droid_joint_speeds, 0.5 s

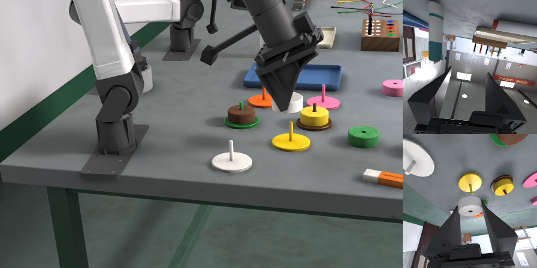R joints 6 -12 125 41 94 11, 344 -275 85, 45 -3 -89, 10 99 2, 49. L joints -37 -85 170 23 46 -14, 268 316 108, 96 -15 -22, 16 99 2, 75. Camera 378 -1216 443, -17 90 -41, 99 16 -5

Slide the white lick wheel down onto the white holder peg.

[-0.38, -0.54, 0.32, 0.22, 0.03, 0.23, 0.41, 0.00, 0.00, 0.00, 0.00, 0.00, 0.00, 0.00]
